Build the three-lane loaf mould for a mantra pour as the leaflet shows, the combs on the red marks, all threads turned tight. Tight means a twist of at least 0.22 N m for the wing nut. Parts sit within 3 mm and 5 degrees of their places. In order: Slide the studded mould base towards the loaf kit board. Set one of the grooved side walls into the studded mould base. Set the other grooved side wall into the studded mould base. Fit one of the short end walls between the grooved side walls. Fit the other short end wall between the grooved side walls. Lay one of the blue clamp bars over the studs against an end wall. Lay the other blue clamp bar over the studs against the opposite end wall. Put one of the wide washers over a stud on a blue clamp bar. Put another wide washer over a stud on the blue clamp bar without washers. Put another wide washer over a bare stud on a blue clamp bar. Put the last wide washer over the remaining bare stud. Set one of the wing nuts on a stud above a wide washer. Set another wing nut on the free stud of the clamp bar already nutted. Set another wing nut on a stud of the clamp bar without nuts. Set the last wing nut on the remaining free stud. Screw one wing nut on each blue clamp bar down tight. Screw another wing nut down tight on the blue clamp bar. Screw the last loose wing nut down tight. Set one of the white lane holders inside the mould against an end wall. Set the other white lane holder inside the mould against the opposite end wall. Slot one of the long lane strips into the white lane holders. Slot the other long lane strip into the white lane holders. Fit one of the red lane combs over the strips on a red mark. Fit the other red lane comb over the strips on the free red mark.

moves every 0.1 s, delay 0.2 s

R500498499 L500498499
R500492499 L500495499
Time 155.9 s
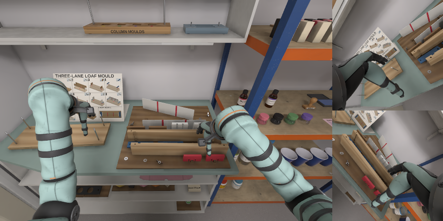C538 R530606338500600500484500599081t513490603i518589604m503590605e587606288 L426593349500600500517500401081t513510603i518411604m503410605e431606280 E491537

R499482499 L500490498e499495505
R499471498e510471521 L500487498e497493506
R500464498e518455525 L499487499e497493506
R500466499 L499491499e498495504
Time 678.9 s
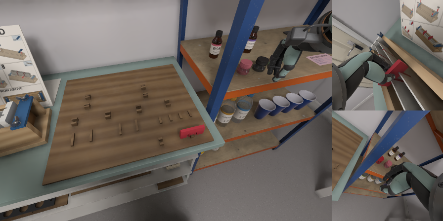C550 R561554325500600500517500599013t513526604i518552605m503552605e617513256 L344587313500600499594500535006t513472604i518454605m503453605e368527248 E500540

Lt500501500i500499500m500499500
Lt500502500i500498500m500498500
Lt500502500i500497500m500497500
Lt500506500i500493500m500492500
Lt500505500i500493500m500492500
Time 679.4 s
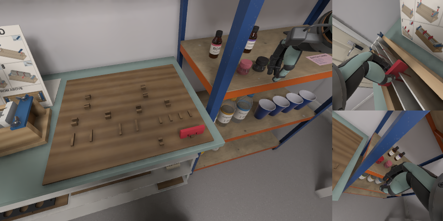C550 R561554325500600500517500599013t513526604i518552605m503552605e617513256 L344587313500600499594500535010t513474604i518452605m503452605e368527248 E500540

Lt500502500i500494500
hold
R499500499t500496500i500504500m500504500 L501497499
R493507498500498500500t500493500i500507500m500508500 L501487499
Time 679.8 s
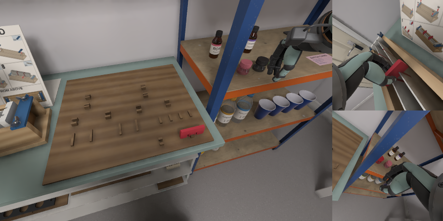C550 R561554325500600500517500599013t513526604i518552605m503552605e617513256 L344587313500600499594500535022t513478605i518444605m503444605e368527248 E500540

R484516496500495500500 L503476499500502500500
R474527495500492500500 L517471501500510500500
R465535494500489500500 L532472504500518500500
R460541494500487500500e483503532 L546476506500526500500
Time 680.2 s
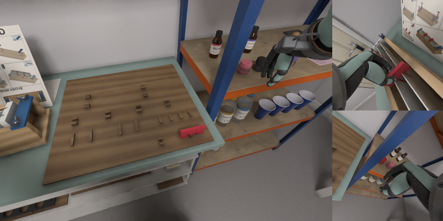C550 R556560324500600500512500599026t512520604i518558605m503559605e615513260 L346581313500600499595500532022t513478605i518444605m503443605e367525246 E500540

R457544494501487501500 L555480507500532499500
R456544493501487501500 L559483507500534499500
R457544493500487501500 L559484507500534499500
R460541494500488501500 L559483507500534499500
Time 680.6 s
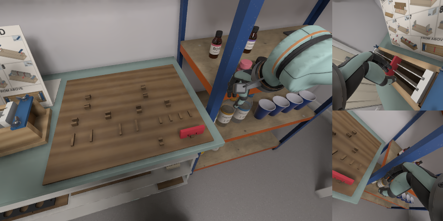C550 R538579322501600500493500600027t512520604i518559605m503560605e606516276 L366571317500600499600500490022t513478605i518444605m503443605e367524243 E500540

R465535494501489501500 L559483507500534499500
R474525495501492501500 L560483507500534499500
R484516497500495501500 L560483507500534499500e507491515
R492507498 L560483506500535499500e508490516
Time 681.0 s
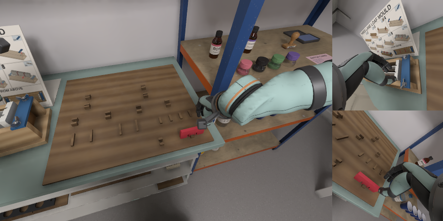C550 R523595320500600500478500597027t512520604i518559605m503560605e597523288 L389565320499600499585500448022t513478605i518444605m503443605e368522244 E500540

R498501498 L559483506500534499500e509491518
L554485506500531499500
L547486506500527498500
R501498500 L535490504500520498500
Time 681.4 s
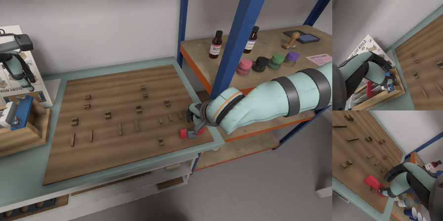C550 R518599319500600500473500596027t512520604i518559605m503560605e594527291 L414559323499600499548500412022t513478605i518444605m503443605e371518251 E500540

L523493502500513499500
L512496501501507499500
hold
hold
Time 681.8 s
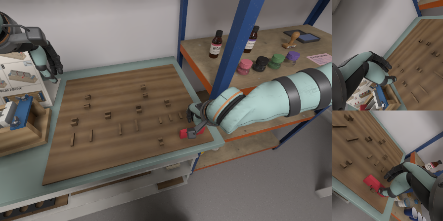C550 R518599319500600500473500596027t512520604i518559605m503560605e594527291 L430554325499600499519499402022t513478605i518444605m503443605e374516257 E500540

hold
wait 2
R501499500
hold
hold
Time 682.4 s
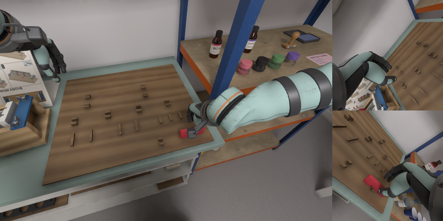C550 R518599319500600500473500596027t512520604i518559605m503560605e594527291 L431554325500600500517500401022t513478605i518444605m503443605e374516257 E500540

hold
R501506499500499500500
R501514499
R501516499 L501498499
R501513499
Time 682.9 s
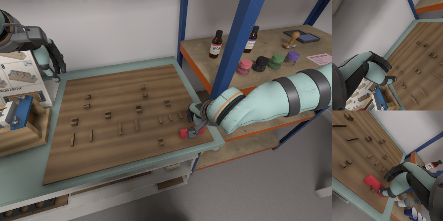C550 R518601320500600500473500596027t512520604i518559605m503560605e594529292 L431554325500600500517500401022t513478605i518444605m503443605e374516257 E500540

R500507498
R500502498
hold
Rt500502500i500498500m500498500
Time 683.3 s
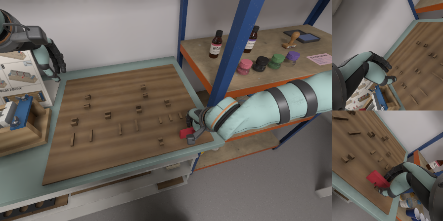C550 R518606319500600500473500596027t512520604i518559605m503560605e594532293 L431554325500600500517500401022t513478605i518444605m503443605e374516257 E500540

Rt500504500i500496500m500495500
Ri500496500
Rt500504500i500496500m500495500
Rt500503500i500496500m500495500
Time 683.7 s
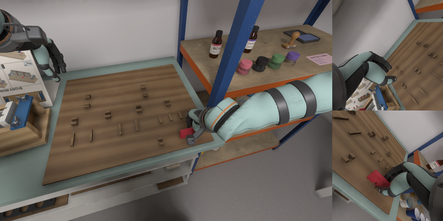C550 R518607319500600500472500596023t513522604i518557605m503557605e594532293 L431554325500600500517500401022t513478605i518444605m503443605e374516257 E500540

Rt500503500i500496500m500495500
Rt500503500i500495500m500495500
Rt500503500i500495500m500495500
Rt500503500i500495500m500495500
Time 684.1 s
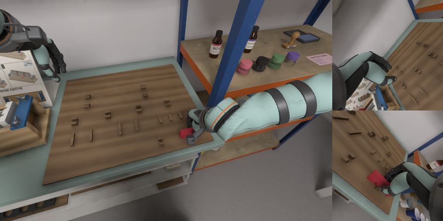C550 R518607319500600500473500596013t513526604i518552605m503551605e594532293 L431554325500600500517500401022t513478605i518444605m503443605e374516257 E500540

Rt500503500i500495500m500495500
Rt500499500i500495500m500499500
Rt500502499i500498499m500499499
Rt501507498i499497498m501498498
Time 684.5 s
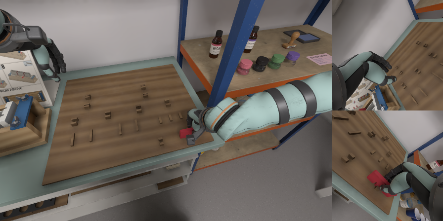C550 R518607319500600500472500596008t513527604i518547606m503547606e594532293 L431554325500600500517500401022t513478605i518444605m503443605e374516257 E500540

Rt501511497i499496498
R501497499m500497499
R501491499i500495498m500497499
R500483499t500508498i500494498e498487497
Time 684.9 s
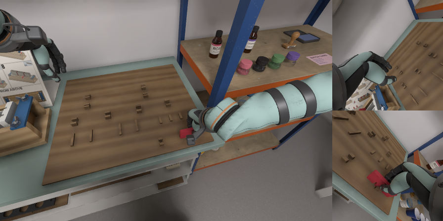C550 R518606319500600500473500596006t513528604i518547605m504547605e594532293 L431554325500600500517500401022t513478605i518444605m503443605e374516257 E500540

R500475499e501480494
R500468499
R501461498
R501457498500500499500
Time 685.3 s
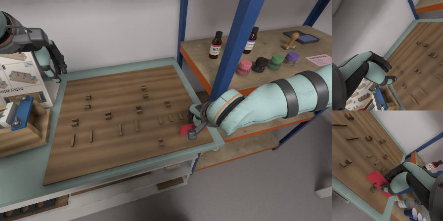C549 R518598320500600500473500596006t513528604i518547605m503547605e594526291 L431555326500600500517500401022t513478605i518444605m503443605e374517257 E500540

R500455500
R500457500
R500466499
R500476499
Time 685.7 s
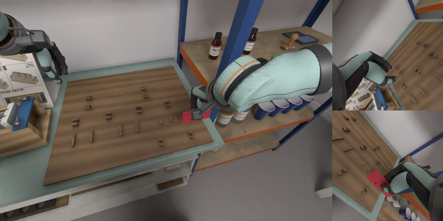C549 R518581320500600500473500596006t513528604i518547605m503547605e595517286 L431555326500600500517500401022t513478605i518444605m503443605e374517258 E500540

R501487499
R501495499
hold
hold
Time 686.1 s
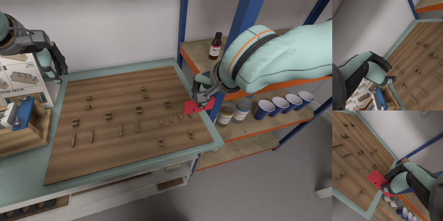C549 R518573320501600500473500596006t513528604i518547605m503547605e596511283 L431555326500600500517500401022t513478605i518444605m503443605e374517258 E500540

B501501503
B503505510
B505511521
B507518532
B510523543
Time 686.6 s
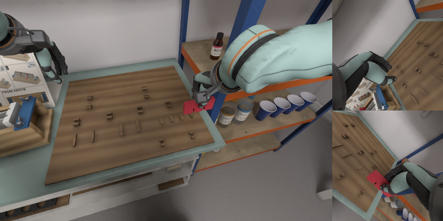C549 R518573320500600500473500596006t513528604i518547605m503547605e593511284 L430555326500600500517500401022t513478605i518444605m503443605e372517257 E500540

B512528552
B513532560
B514536566
B516538571
